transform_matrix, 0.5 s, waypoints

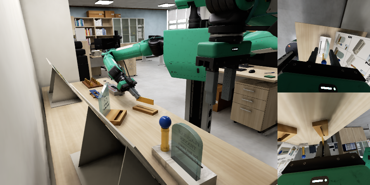R 419 -161 76, 2 82 -57, -100 3 0, 3. L 737 343 269, 1 0 -100, 91 -42 1, 40. Camera 1143 441 411, -73 -60 -31, -62 78 -4
right matrix: -0.022 -0.999 0.024 0.419 -0.573 0.033 0.819 -0.161 -0.819 0.004 -0.574 0.076; gripper: 0.003
left matrix: 0.415 0.910 0.006 0.737 0.910 -0.415 -0.003 0.343 0.000 0.007 -1.000 0.269; gripper: 0.040

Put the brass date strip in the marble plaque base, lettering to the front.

right matrix: -0.127 -0.976 0.176 0.519 -0.558 0.217 0.801 0.006 -0.820 0.004 -0.573 0.101; gripper: 0.000
left matrix: 0.415 0.910 0.006 0.737 0.910 -0.415 -0.004 0.343 -0.001 0.007 -1.000 0.269
